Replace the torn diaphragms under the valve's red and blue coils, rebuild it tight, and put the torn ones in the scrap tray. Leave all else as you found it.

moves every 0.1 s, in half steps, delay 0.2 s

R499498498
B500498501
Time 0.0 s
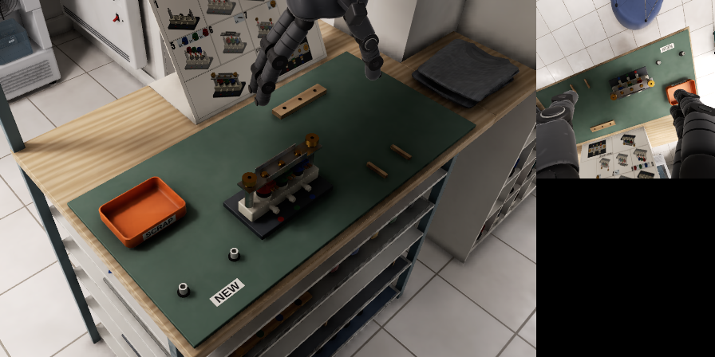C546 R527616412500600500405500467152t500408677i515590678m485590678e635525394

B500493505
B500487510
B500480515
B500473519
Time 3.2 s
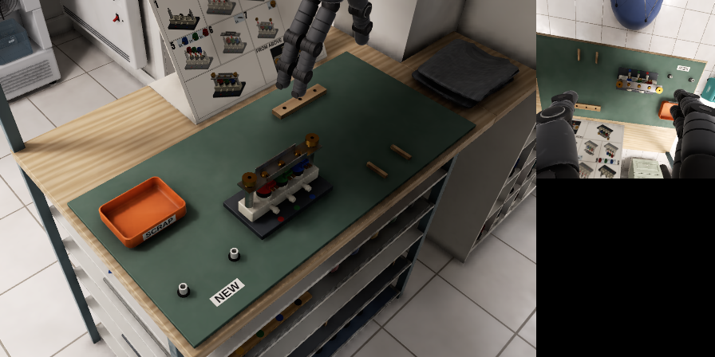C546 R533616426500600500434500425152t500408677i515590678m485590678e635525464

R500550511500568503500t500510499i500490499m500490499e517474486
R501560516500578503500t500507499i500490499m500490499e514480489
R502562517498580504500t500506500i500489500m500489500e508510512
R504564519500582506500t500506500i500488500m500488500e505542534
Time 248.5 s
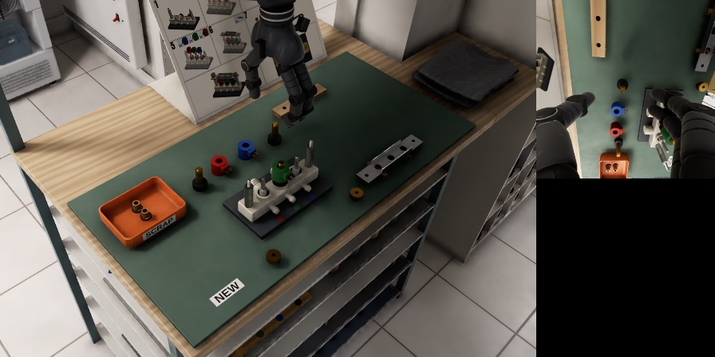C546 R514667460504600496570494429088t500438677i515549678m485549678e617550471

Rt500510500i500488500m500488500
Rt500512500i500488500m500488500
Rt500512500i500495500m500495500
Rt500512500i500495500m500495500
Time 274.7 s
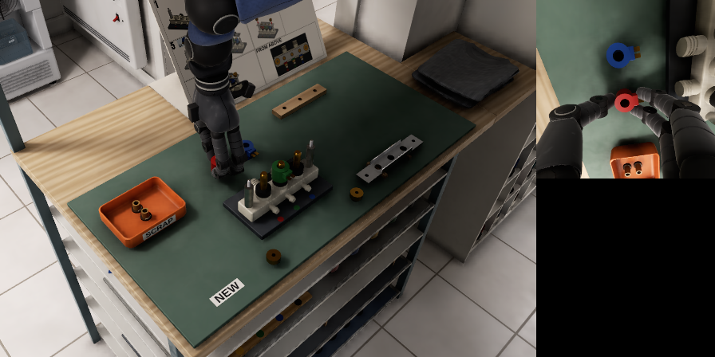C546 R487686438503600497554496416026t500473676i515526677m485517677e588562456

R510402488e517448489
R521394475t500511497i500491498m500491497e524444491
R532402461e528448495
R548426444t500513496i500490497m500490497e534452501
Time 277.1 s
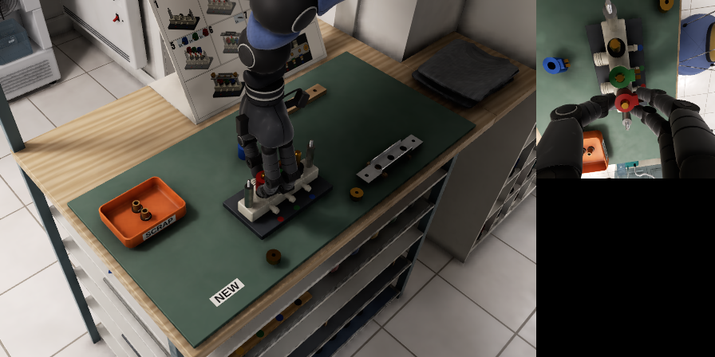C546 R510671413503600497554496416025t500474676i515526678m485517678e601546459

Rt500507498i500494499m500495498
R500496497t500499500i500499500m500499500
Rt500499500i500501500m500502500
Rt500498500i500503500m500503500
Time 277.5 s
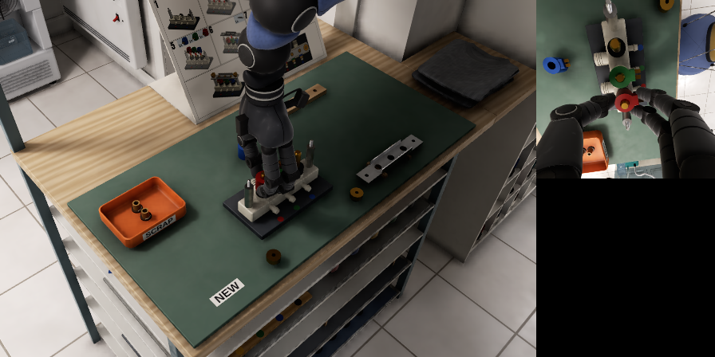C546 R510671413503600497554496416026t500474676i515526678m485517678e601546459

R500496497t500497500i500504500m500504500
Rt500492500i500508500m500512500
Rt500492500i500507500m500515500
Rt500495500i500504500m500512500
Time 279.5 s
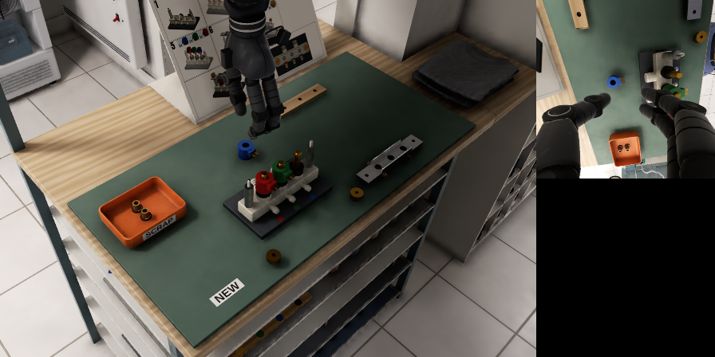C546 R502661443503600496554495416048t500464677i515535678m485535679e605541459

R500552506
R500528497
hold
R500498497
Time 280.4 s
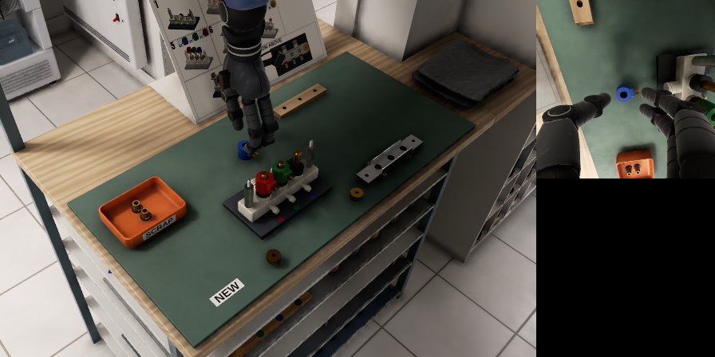C546 R501677450503600497554496416048t500464677i515535678m485535679e602551462

R499538499
R500536497
R500524497
R500510497
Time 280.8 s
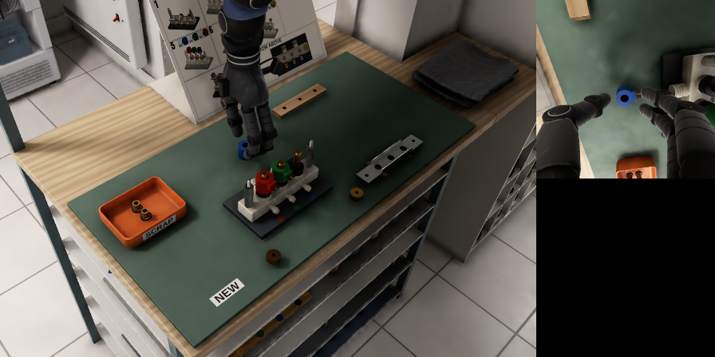C546 R500681450503600497554496416048t500464677i515535678m485535679e600555463

R502504496
hold
Rt500501500i500499500m500498500
Rt500505500i500495500m500494500
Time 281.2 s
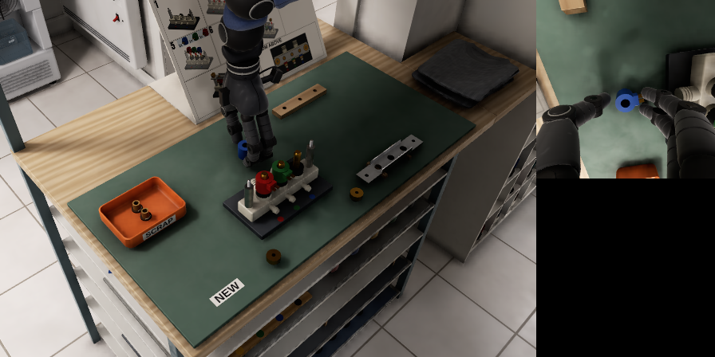C546 R500686450503600497554496416048t500464677i515535678m485535679e599557463

hold
Rt500505500i500495500m500494500
Rt500505500i500495500m500494500
Rt500505500i500495500m500494500
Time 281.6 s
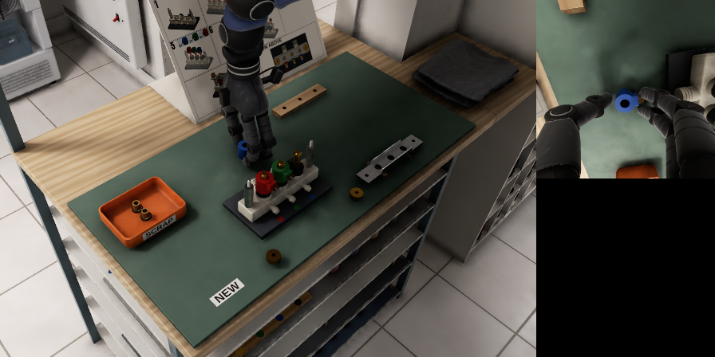C546 R500686450503600497554496416041t500467677i515531678m485530679e600557463

Rt500505500i500495500m500494500
Rt500502500i500499500m500494500
Rt500500499m500494500
Rm500494500
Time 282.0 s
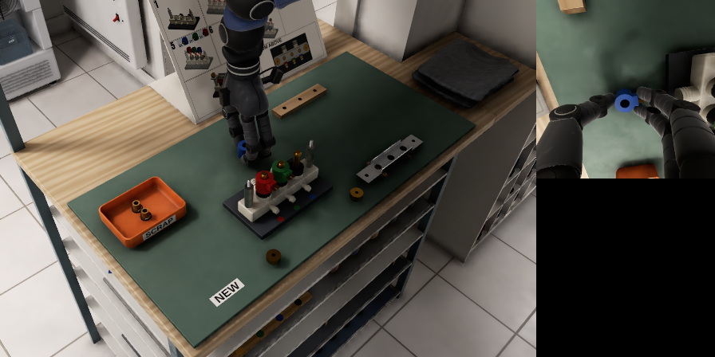C546 R500686450503600497554496416031t500472677i515527678m485525679e600557463

Rm500494500
Rt500501500i500498499m500498499
Rt500507498i500494498m500496497
Rt500513496i500490497m500492496
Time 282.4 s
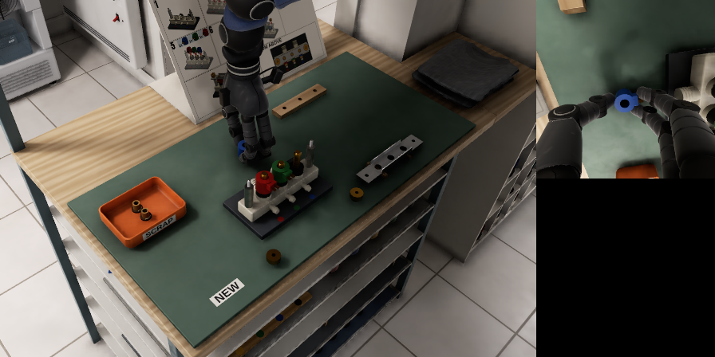C546 R500686450503600497554496416028t500471676i515527678m485518679e600557463

Rt500516495i500489497m500490496
Rt500512497i500492498m500492498
R500494497t500509497i500493498m500493498
R500492497i500492498
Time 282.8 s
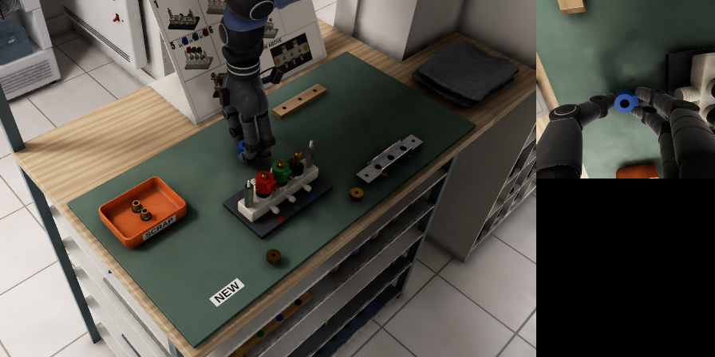C546 R500686450503600497554496416025t500474676i515525678m485517678e600557463

R500478497e497490494
R500458497e502476490
R504430493
R510408490
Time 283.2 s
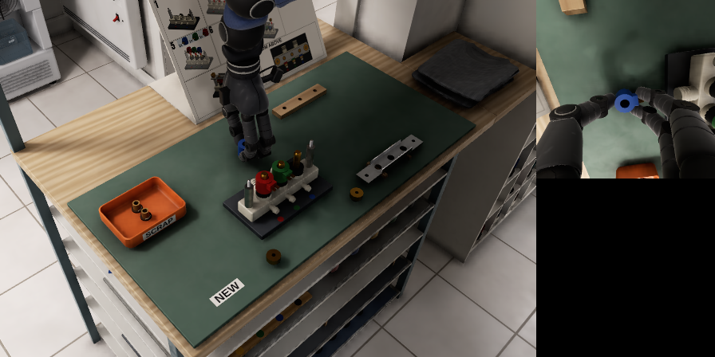C546 R500686450503600497554496416025t500474676i515526678m485517678e600556463

R520396481
R529396470t500510497m500492497e533442491
R547418456t500511497i500490498m500491497e540450498
R564444440t500513496i500489497m500490496e546464509
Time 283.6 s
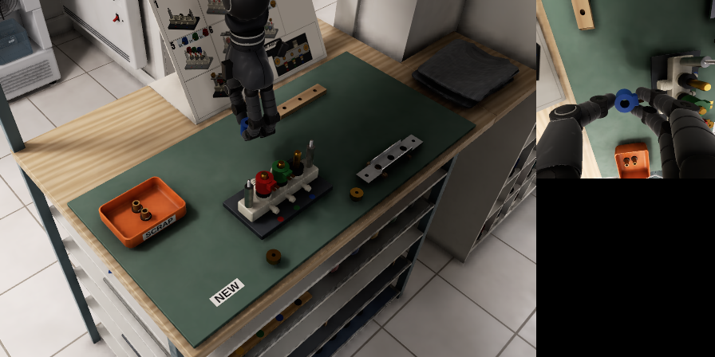C546 R502668448502600497554496416025t500474676i515526678m485517678e605546462

R574472430e549480517
R577492430t500514495m500490496e543494520
R563508441e531504518
R542516457e515510513
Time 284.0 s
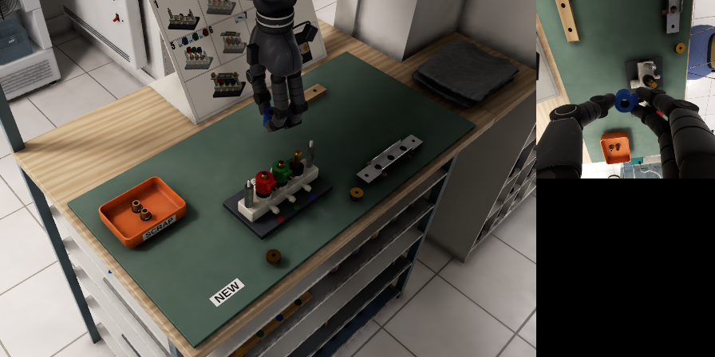C546 R515655437502600498554497416025t500474676i515525678m485517678e616536463

R523514475e505510509
R510506488
Rt500509498i500492498m500493498
Rt500509497
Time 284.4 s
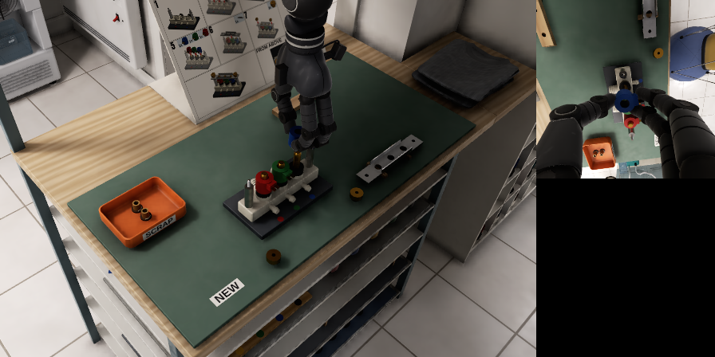C546 R525658428503600498554497416025t500474676i515525678m485517678e621536466

hold
R499504499
R499516499
R500536497
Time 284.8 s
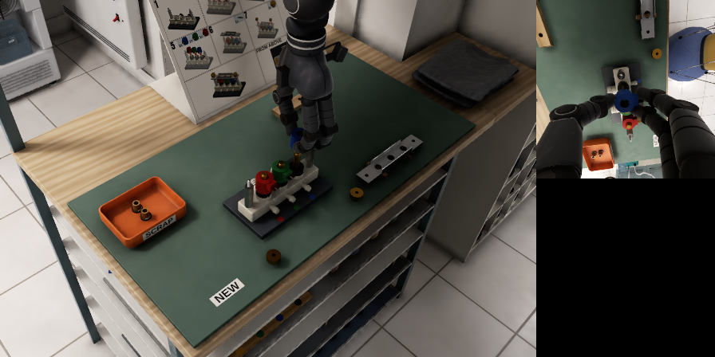C546 R525658428503600497554496416025t500473676i515525678m485517678e621536466

R500556497
R500558497
R500540497
R502518496t500511497i500491497m500492497
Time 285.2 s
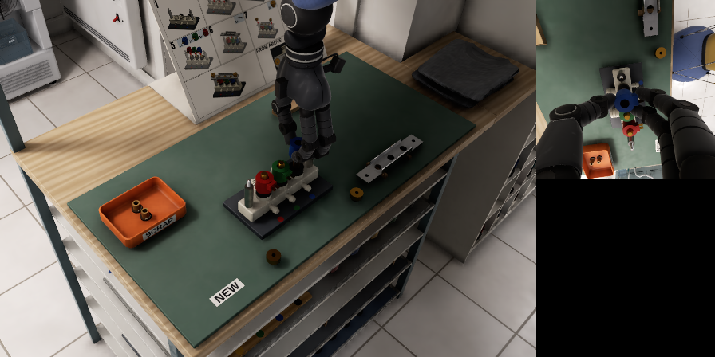C546 R525664428503600497554496416025t500473676i515525678m485517678e619541467

Rt500509497i500492497m500493497
Rm500493498
hold
Rm500494498
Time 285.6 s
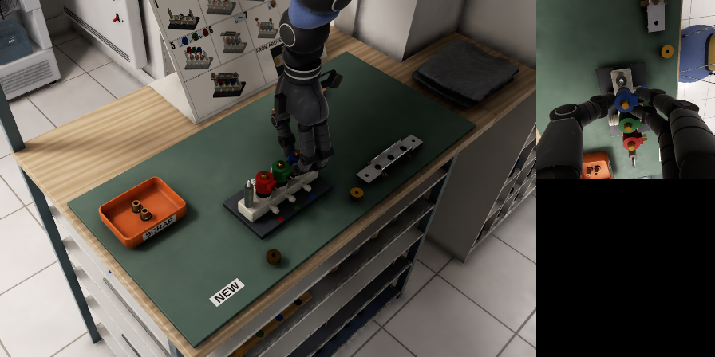C546 R525672428503600497554496416025t500474676i515525678m485517678e617545468

Rt500504499i500496499m500497499
Rt500499500i500500501m500500499
R500496497t500498500i500502500m500502500
Rt500497500i500503500m500503500
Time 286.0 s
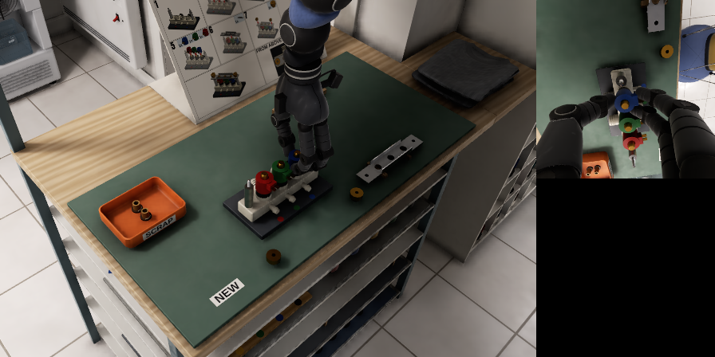C546 R525672428503600497554496416026t500473676i515525678m485517678e617545468

Rt500497500i500504500m500504500
Rt500492500i500508500m500513500
Rt500495500i500506500m500514500
hold
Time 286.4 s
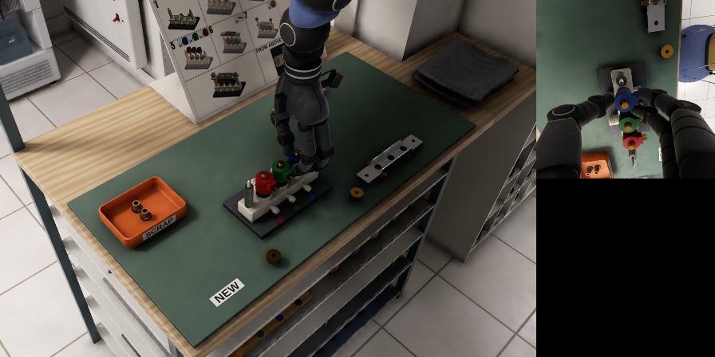C546 R525672428503600497554496416032t500470676i515528678m485520678e617545468

Rt500499500
R500492497
R500476497e503486494
R500458497
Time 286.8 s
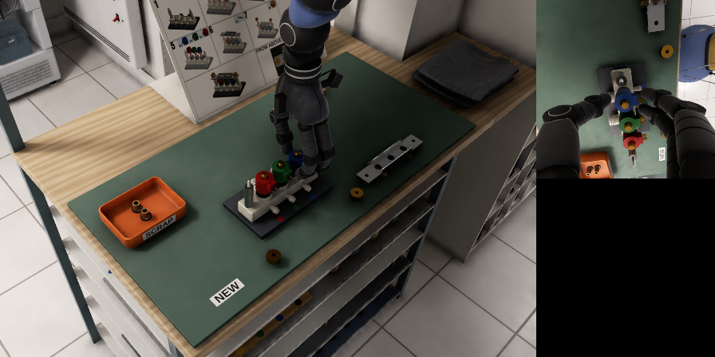C546 R525672428503600497554496416046t500465677i515534678m485533678e617545468

R500444497
R507444499
R524458508500498500500
R546474517500494500500
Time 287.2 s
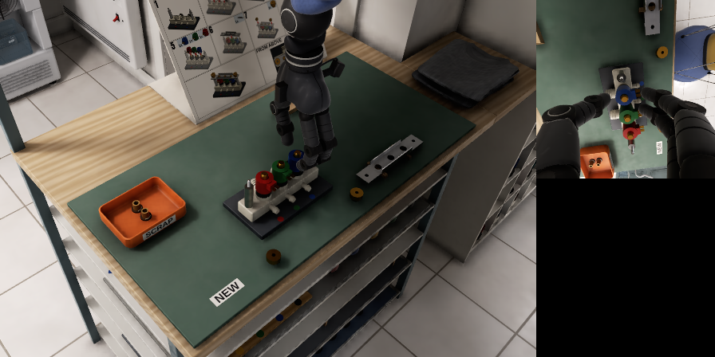C546 R525664428503600497554496416048t500464677i515534678m485534678e619540467

R571484526499492499500e569490523
R588488532499490499500e584490528
R597492536500490500500e592498531
R598498537500490500500e595504531
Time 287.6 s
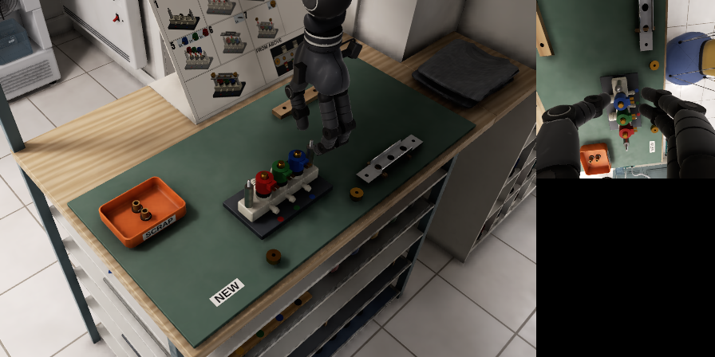C546 R532658431503600497556496417048t500464677i515534678m485534678e630536470

R598504537499488499500e595510528
R595512537500488497500
R592528534501490499500
R584546531500492500500
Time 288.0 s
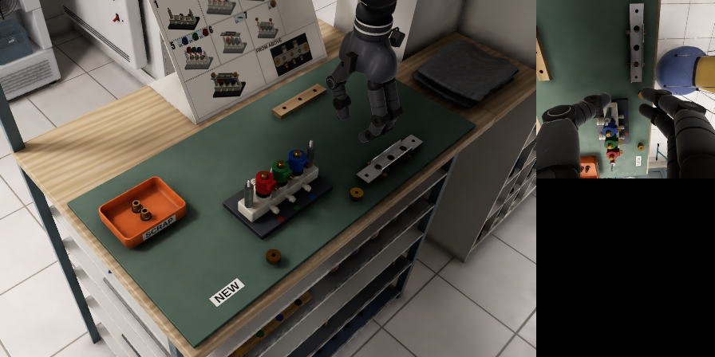C546 R555658440502600497563496423048t500464677i515534678m485534678e651536476

R564566525499492499500e550544527
R542572515e519542520
R521564505501498499500e501536516
R508544500
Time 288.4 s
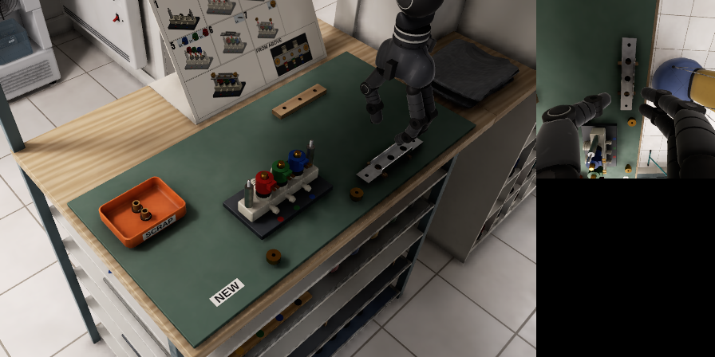C546 R572668447502600496568496427048t500464677i515534678m485534678e667543482

R503518497
hold
hold
hold
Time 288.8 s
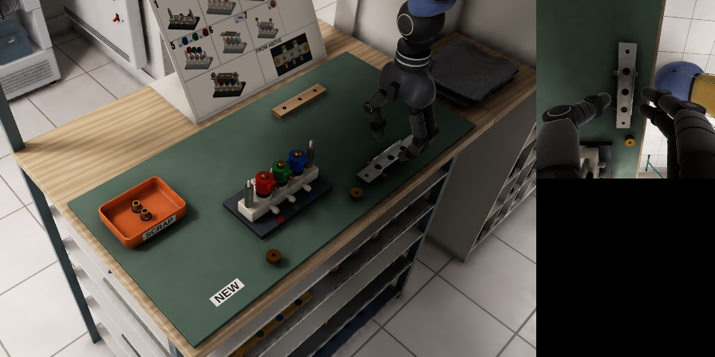C546 R575678448503600496569495428048t500464677i515534678m485534678e666548484

hold
hold
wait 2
R500508497
R500522497
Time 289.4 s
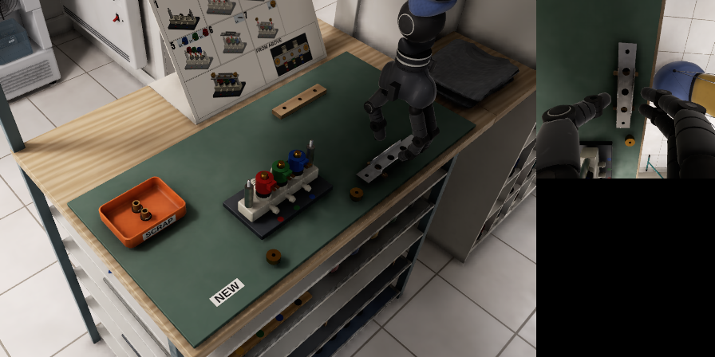C546 R575678448503600497569496428048t500464677i515534678m485534678e667548484

R500532497
R500534497
R500528497
R502518496e501528510
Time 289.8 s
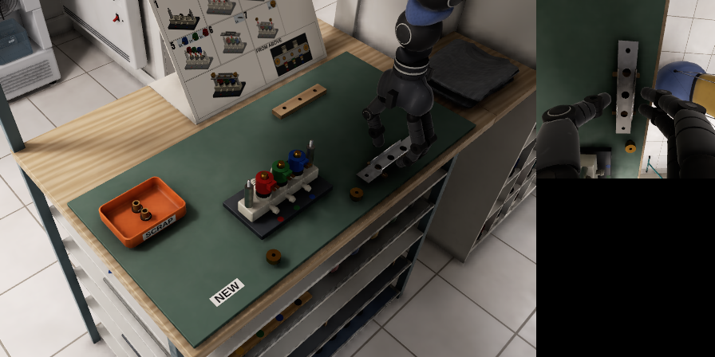C546 R575683448503600497569495428048t500464677i515534678m485534678e665551485

R502508496e503524509
hold
hold
Rt500504500i500496500m500496500
